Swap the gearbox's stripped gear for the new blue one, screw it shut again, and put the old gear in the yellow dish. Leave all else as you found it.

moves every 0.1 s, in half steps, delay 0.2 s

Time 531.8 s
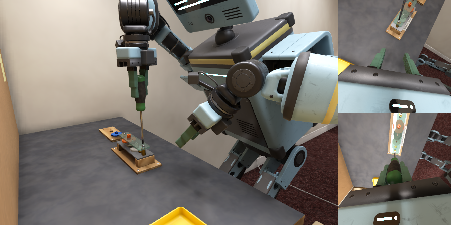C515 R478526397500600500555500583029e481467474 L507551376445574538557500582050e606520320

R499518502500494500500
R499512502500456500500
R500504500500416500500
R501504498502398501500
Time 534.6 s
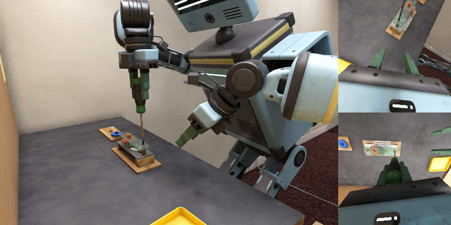C515 R478527398501600500585500447029e469490472 L507551375445574538557500582050e606520320

R499506497503498499500
hold
hold
R499496502
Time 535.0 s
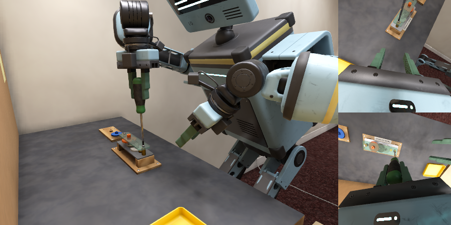C515 R478527397501600501587499451029e469490471 L507551376445574538557500582050e606520320

R499490502500506500500
R499488502500544500500
R502494497502584501500
R502498497502602501500
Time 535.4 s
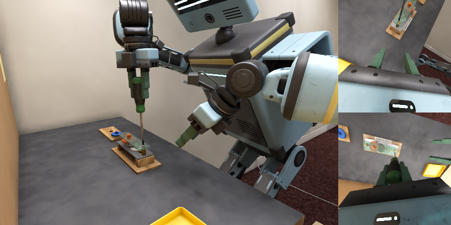C515 R478526398501600501584499446029e469489472 L507551376445574538557500582050e606520320

R500500500500604500500
R502500501499604502500e501484510
R502500501499604502500
R500498500500604500500
